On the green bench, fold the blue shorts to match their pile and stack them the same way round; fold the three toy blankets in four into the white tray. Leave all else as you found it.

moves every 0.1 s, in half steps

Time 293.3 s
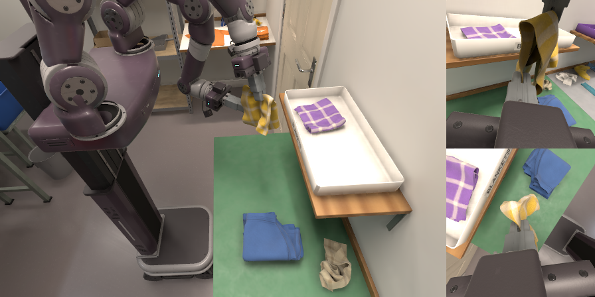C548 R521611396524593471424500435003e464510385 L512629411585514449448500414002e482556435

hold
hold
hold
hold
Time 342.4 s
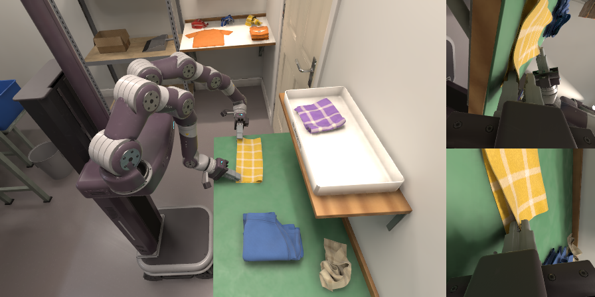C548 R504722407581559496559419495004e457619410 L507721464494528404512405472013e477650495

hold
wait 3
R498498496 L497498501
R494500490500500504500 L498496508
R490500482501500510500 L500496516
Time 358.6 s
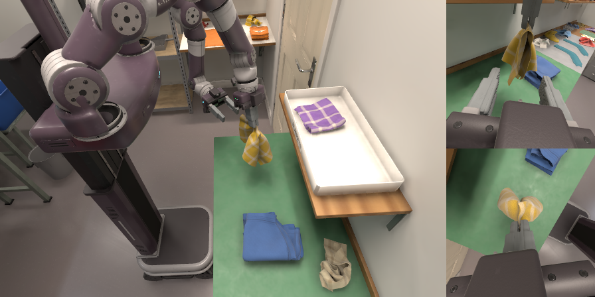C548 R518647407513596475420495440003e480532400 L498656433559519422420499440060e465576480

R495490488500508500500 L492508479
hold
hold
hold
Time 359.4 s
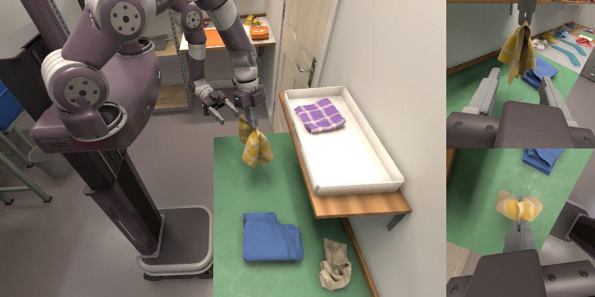C548 R518646406512596475418495443003e480531399 L498657431558517420419500441060e466578479

hold
hold
hold
hold
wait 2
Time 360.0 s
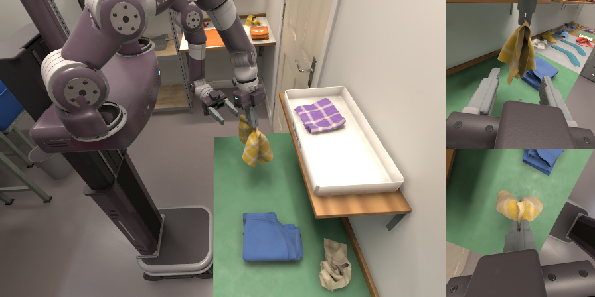C548 R518646406512596475418495443003e480531399 L498657431558517420419500441060e466578479

hold
hold
L512504472491500492495
L524510447480498483490
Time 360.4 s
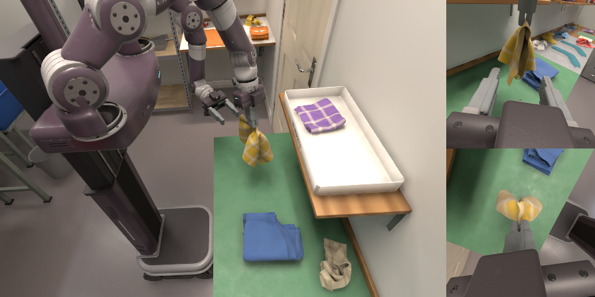C548 R518645406512596475418495443003e480531399 L499657429558514420419500441060e467580477

R499500497 L530512434475498480500
L528510437476496481500
L515506460484498488500
hold
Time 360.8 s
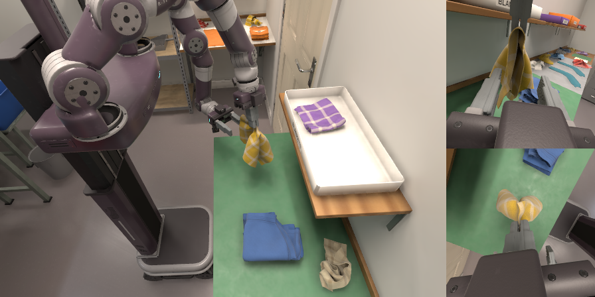C548 R518646406512596475418495443003e480531399 L504660418560496420420501440055e469594465

L497498498
hold
hold
hold
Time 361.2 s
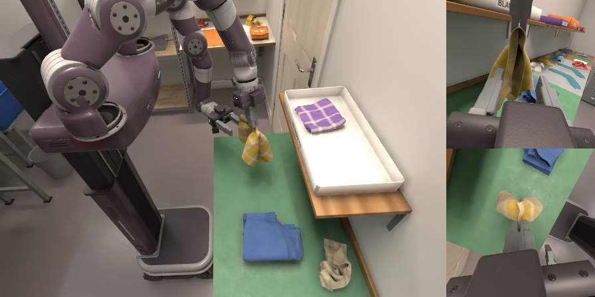C548 R518646406512596475418495443003e480531399 L504660418560494420420500440050e469594465

hold
hold
hold
hold
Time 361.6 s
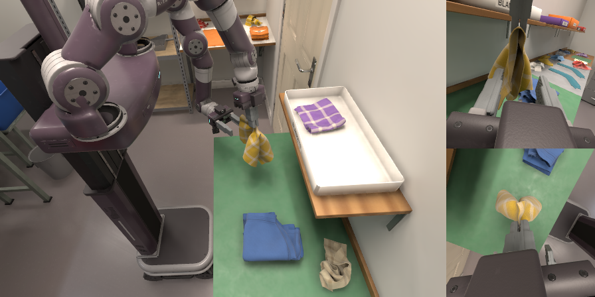C548 R518646406512596475418495443003e480531399 L504660418560494420420500440050e469594465

hold
hold
hold
hold
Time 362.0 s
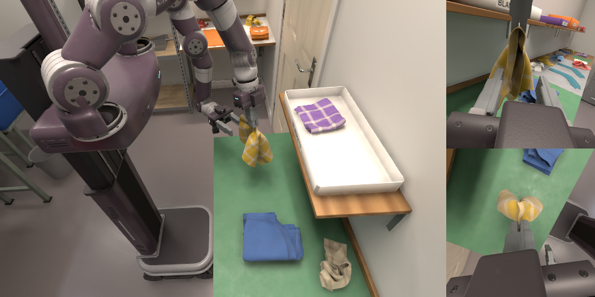C548 R518646406512596475418495443003e480531399 L504660418560494420420500440050e469594465

hold
hold
hold
hold
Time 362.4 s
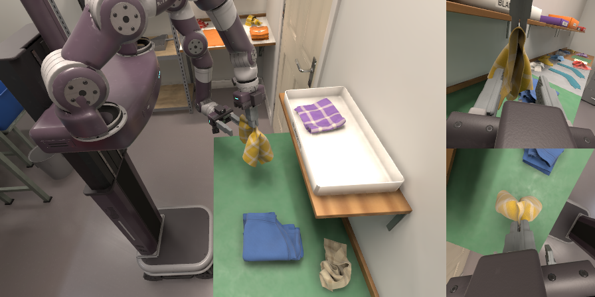C548 R518646406512596475418495443003e480531399 L504660418560494420420500440050e469594465

L497508501502488501503
L496518502502476504506
L495524504504470505500
L494524506504470505503
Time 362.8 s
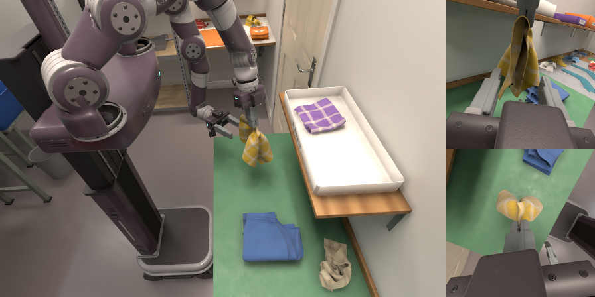C548 R518646406512596475418495443003e480531399 L504663419570497429429500430056e468596461

L494522506504470505500
L492524505504470505503
L494524506504470505500
L494522506504472505500
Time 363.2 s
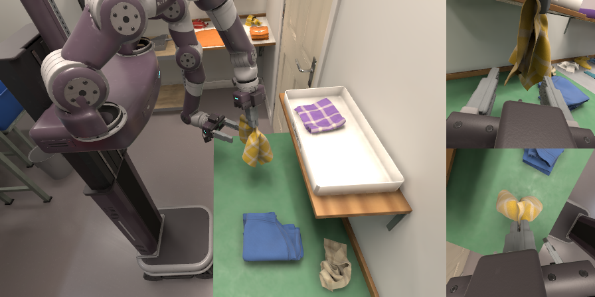C548 R518646406512596475418495443003e480531399 L503669421585502447447500415062e466600452

L495512504503482502500
hold
hold
hold
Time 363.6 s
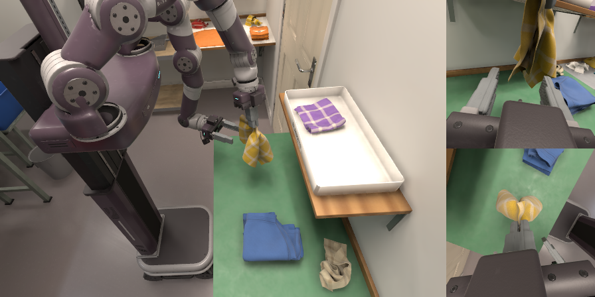C548 R518646406512596475418495443003e480531399 L503670421587503452452501412062e464601448

hold
R497474498 L499494502496510495497
R498450496 L500490504492520490496
R498440499 L500486507489526487500
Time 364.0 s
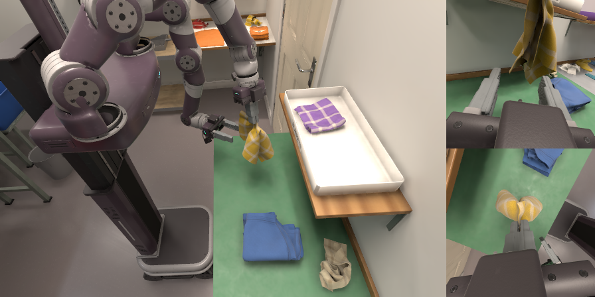C548 R518641406512596475418495442003e479528398 L503669422584499446446500416058e465602453

R497444501 L501482505489526487500
R498446499 L503480502490526485500
R499450497 L505480499489526487496
R498454496 L510480494489526487500
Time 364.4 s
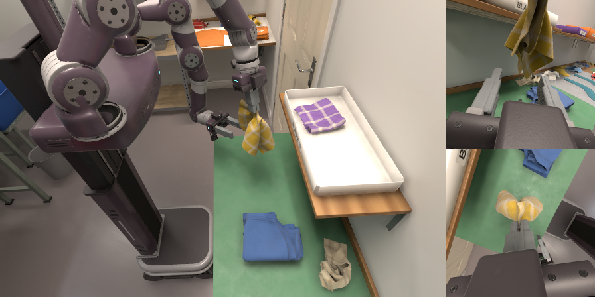C548 R518629406512596475418496443003e475520395 L505665422571485431430499429054e465605462

R498458496 L511480493490526489500
R498458499 L512476488490528489500
R497460498 L515474486487528490496
R497462498 L521472480486528492500
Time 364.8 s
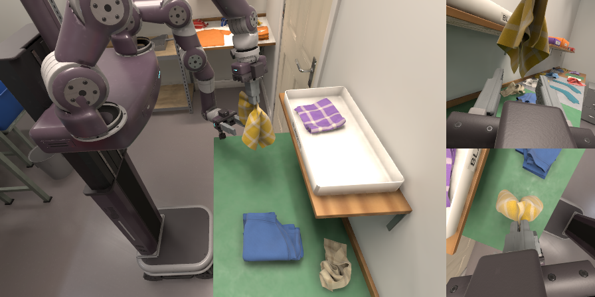C548 R518621406512596475418496442003e472515393 L507661420556475421419500442050e467608464

R498466496 L526470476486526492500
R499468497 L528468472487526490500
R498474496 L528470472487524490500
R497482498 L517478482491516495500
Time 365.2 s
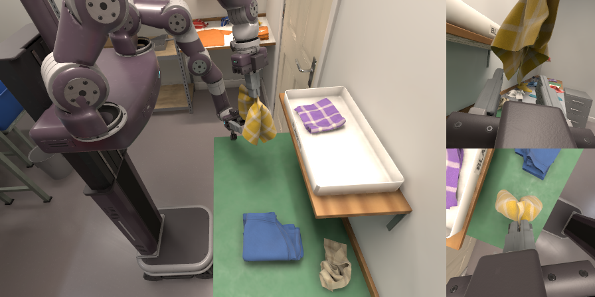C548 R518615406512596475418495442003e470511392 L514655415537463415408500460050e471611461

L504490493497506498497
L498498499500500500497
L498500499500500500497
L498498499500500500497
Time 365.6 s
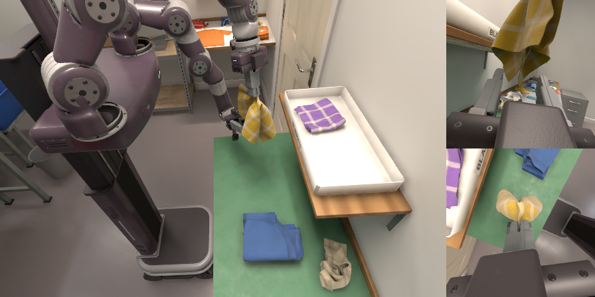C548 R518614406512596475418495443003e469511391 L515654415536462415408500461050e472612461

hold
L497498498
hold
hold
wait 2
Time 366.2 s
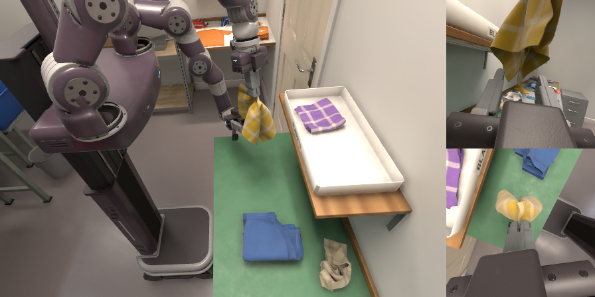C548 R518614406512596475418495443003e470511392 L514654415536462415408500461047e472612461

hold
hold
L504492481
L510484467500500500497
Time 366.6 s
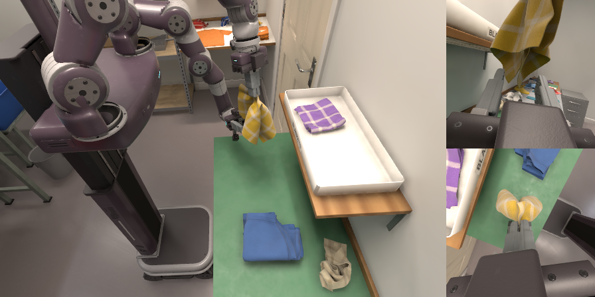C548 R518614406512596475418495443003e470511392 L515654413536462415408500461047e472611460

L514480457
L514482457
L514482457
L512484460
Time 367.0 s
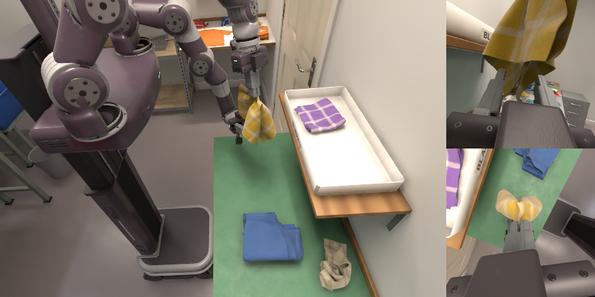C548 R518614406512596475418495443003e470511392 L519650404536462415408500461044e475608454

L507488476
L501494491500500500497
L498496499500500500497
L498498499500500500487
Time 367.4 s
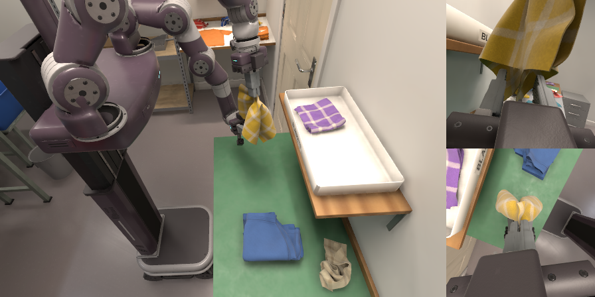C548 R518614406512596475418495443003e470511392 L520649402536462415408500461029e476607452

hold
hold
L498498499501500498486
hold
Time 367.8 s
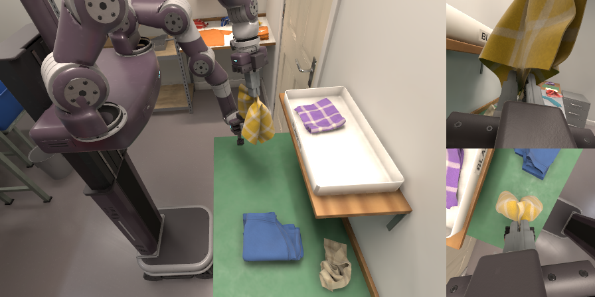C548 R518614406512596475418495443003e470511392 L520649402536462415408500461014e476607452

hold
L497498498500500500486
hold
hold
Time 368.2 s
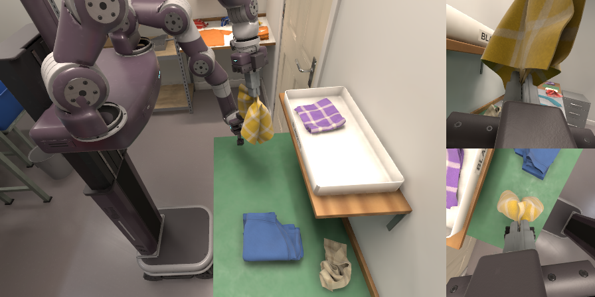C548 R518614406512596475418495443003e470511392 L520649402536462415408500461006e476607452

L498498499
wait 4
R499500495 L496496502502500501500
R505504473496498500500 L489492522513500505500
R512508449492494498500 L481486540524500510500
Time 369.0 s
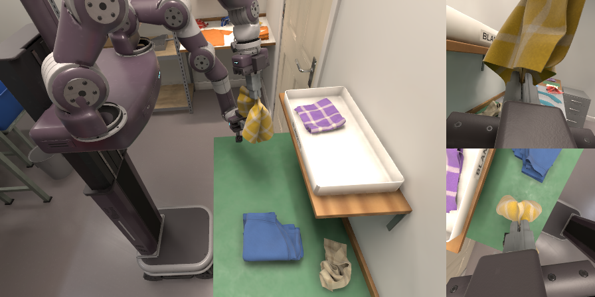C548 R519615402512595473419494442003e470511391 L518648405538469413408500460006e476603454

R514510441492492498500 L477482547528500512500
R511512446492490498500 L477478542528502512500
R507512457492490498500 L481474535531502511500
R503514467494490499500 L484472530531502511500
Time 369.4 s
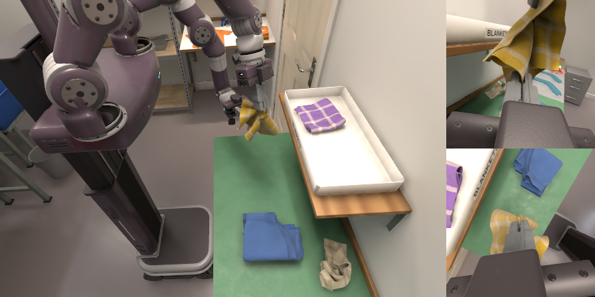C548 R521618392516594469423492437003e472511388 L515644414540491409408500460006e477585463

R500516472496490500500 L486470527531504511500
R500516477497490498500 L487468525531504511500
R500518481497490498500 L489464522530504513500
R499520483498490499500 L490462520530504513500
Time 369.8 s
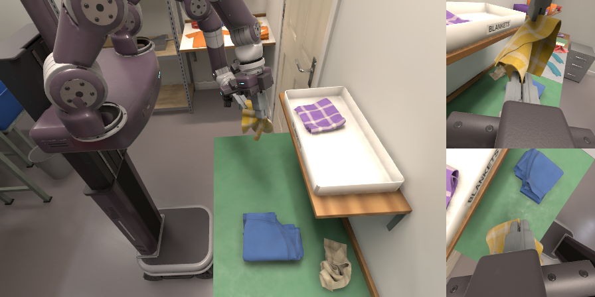C548 R522622388518593468428491431003e474513387 L513637419538514408407500462006e475565468

R498520487498490499500 L491462515530504513500
R499520490498490499500 L492462514531504511500
R499524495498488499500 L493464512531504511500
R497524498498486499500 L493466512531502511500
